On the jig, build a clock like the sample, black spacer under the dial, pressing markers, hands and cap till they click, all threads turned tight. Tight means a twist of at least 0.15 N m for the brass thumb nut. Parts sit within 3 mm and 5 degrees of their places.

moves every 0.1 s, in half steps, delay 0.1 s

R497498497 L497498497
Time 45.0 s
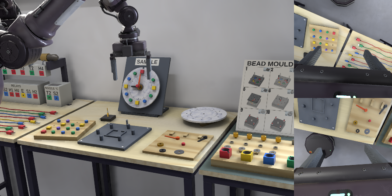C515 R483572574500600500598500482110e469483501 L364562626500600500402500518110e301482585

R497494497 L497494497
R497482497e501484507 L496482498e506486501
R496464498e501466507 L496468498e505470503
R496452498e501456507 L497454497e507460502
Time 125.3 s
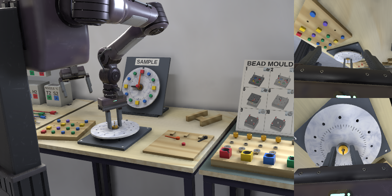C515 R458630615500600500428500431035e503521570 L414607669526584452588500548110e351506658

R500498497500394500500e495496504
R500498497500402500500e497498503
R500500497500440500500
hold
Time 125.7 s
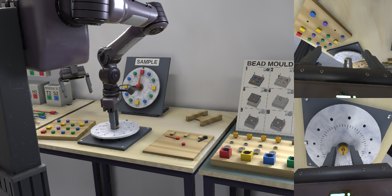C515 R459630615500600500493500400035e503520571 L414607669526584452588500548110e351506658

hold
R499498496500500500465
hold
hold
hold
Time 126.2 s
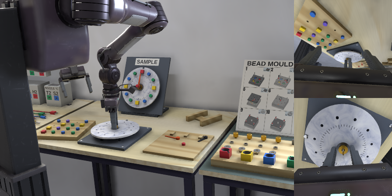C515 R458630615500600500497500400029e503520571 L414607669526584452588500548110e351506658

hold
hold
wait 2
R500500497500544500500
R500500497500590500500
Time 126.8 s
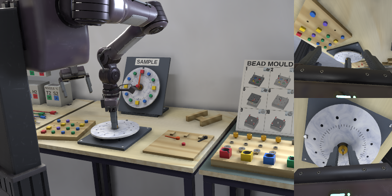C515 R458630615500600500492500400022e503521571 L414607669526584452588500548110e351506658

R500500497501604502500
R500500497500604500500
R500500497500604500500
R500500497502604499500
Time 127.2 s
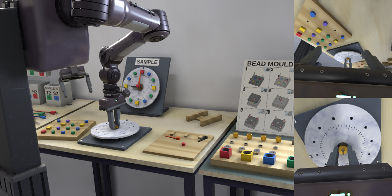C515 R458630615500600499424500435022e505529566 L415607669526584452588500548110e351506658

R500500497502606499500
R500500497500606500500
R500500497500604500500
R500500497500604500500e495514497
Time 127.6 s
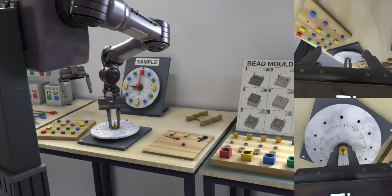C515 R458630615500600500401500511022e505537562 L414607669526584452588500548110e351506658

R500500497500604500500e495500504
R500500497499604498500e494498505
R500500497499604498500e494498505
R500500497500604500500e497496505
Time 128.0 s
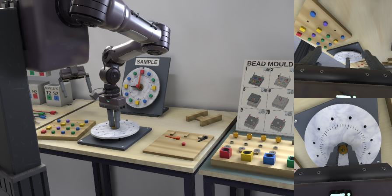C515 R458630615500600500438500579022e505537563 L414607669526584452588500548110e351506658

R500500497500606500500e497502503
R500500497499606498500e494500505
R500500497499604498500e493502504
R500500497499604498500e494502502
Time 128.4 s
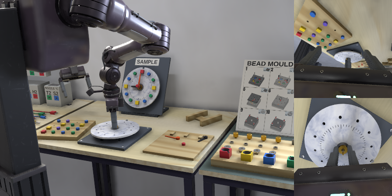C515 R458630615500600500514500599022e505537562 L414607669526584452588500548110e351506658

R500500497500604500500e495500504
R500500497500604500500e497504500
R500500497500606500500e495500504
R500500497500606500500e495500504
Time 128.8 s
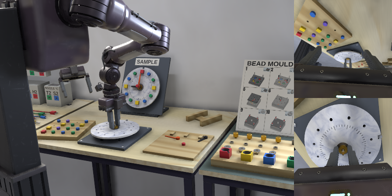C515 R458630615500600500581500559022e505537562 L414607669526584452588500548110e351506658

R500500497500604500500e495502504
R500500497500604500500e497500503
R500500497500604500500e496504501
R500500497500598500513
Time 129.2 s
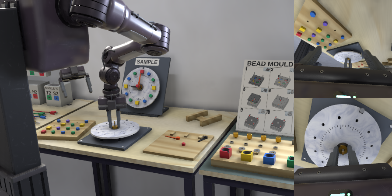C515 R458630615500600500598500482022e505538562 L414607669526584452588500548110e351506658

R500500497500560500500
R500498497500520500500
hold
R500498497
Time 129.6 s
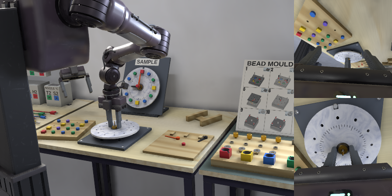C515 R459630615500600500585500448035e504540561 L415607669526584452588500548110e351506658

hold
hold
R500498497500456500500
R500498497500412500500e501470517
R499498498500396500500
